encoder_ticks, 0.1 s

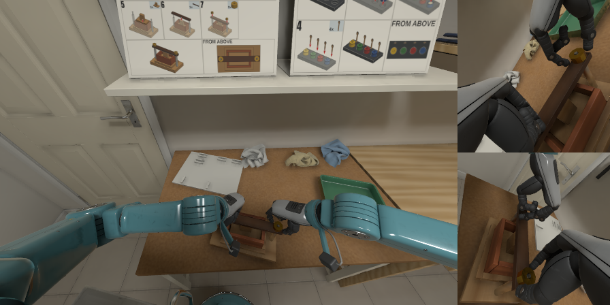R joints 64 53 -83 132 48 -54 25, 357 -100 144, 0 0 -100, 53 85 0, 19, tips 16 23 125, 15 69 125, 7 44 73. L joints 42 29 -69 133 15 -92 56, 359 39 136, 0 -1 -100, -92 40 -1, 0, tips 21 -44 80, 19 -38 119, 6 -44 75. Torso joints 325. Base. Head 11 43. Camera 143 15 626, 72 13 -68, 18 -98 0
2780,2652,1100,3555,2594,1433,2335,19,16,23,125,15,69,125,7,44,73,2531,2373,1261,3557,2220,1005,2689,0,21,-44,80,19,-38,119,6,-44,75,325,0,0,2048,2168,2539

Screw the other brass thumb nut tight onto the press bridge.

2781,2651,1100,3554,2594,1431,2336,16,0,27,125,29,66,125,7,44,72,2521,2378,1248,3549,2208,1014,2689,0,22,-44,80,17,-43,122,6,-44,75,324,0,0,2048,2168,2539
